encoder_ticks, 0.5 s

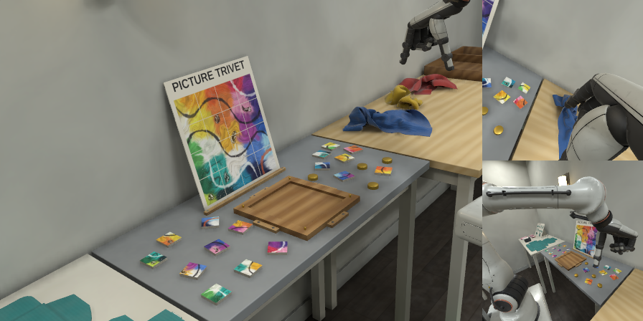R joints 27 -16 114 5 60 -52, 505 -140 1135, 0 0 -100, 100 0 0, 97, tips 21 -16 175, 22 143 178, 9 61 107, -14 57 95, -31 55 87. Torso joints 468. Base. Camera -401 1234 1528, 74 -54 -40, -61 -79 -8
2360,1863,3340,2104,2725,1456,97,21,-16,175,22,143,178,9,61,107,-14,57,95,-31,55,87,468,0,0,2048

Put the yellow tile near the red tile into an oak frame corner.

2367,1893,3341,2183,2754,1303,66,22,7,177,22,121,178,9,62,105,-14,57,93,-29,55,86,468,0,0,2048
